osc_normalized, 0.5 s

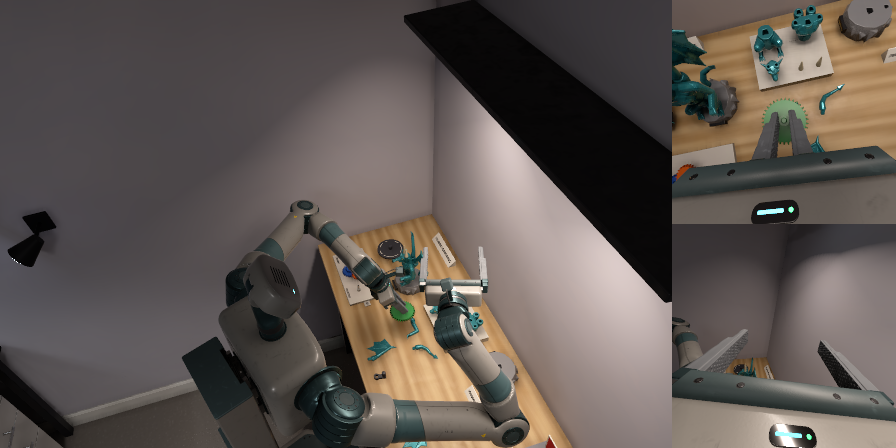R 541 -120 594, 69 71 -9, 72 -69 6, 128. L 542 101 124, 39 -18 -90, -41 -91 0, 18. Base. Camera -131 -753 1611, 34 63 -69, 81 -57 -12

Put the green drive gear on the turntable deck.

[-0.001, 0.005, 0.001, 0.000, 0.000, 0.000, -1.00, -0.067, 0.780, -0.023, 0.000, 0.005, 0.152, 0.99, 0.000, 0.000, 0.000]
